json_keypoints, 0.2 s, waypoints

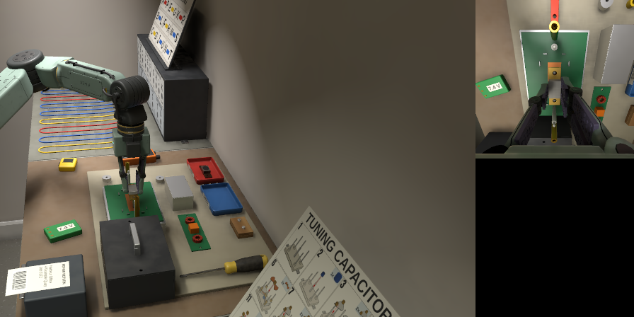R 610 34 102, 0 0 -100, 100 0 0, 21. Base. Camera 473 -1078 750, 31 84 -45, 95 -31 7
{"arm": {"points": [609.8, 34.0, 221.5, 589.3, 34.0, 101.5, 630.5, 34.0, 101.5]}, "base": [0.0, 0.0, 0.000]}

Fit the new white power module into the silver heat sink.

{"arm": {"points": [609.7, 33.9, 216.5, 593.7, 34.0, 96.5, 626.1, 34.0, 96.6]}, "base": [0.1, 0.0, 0.000]}
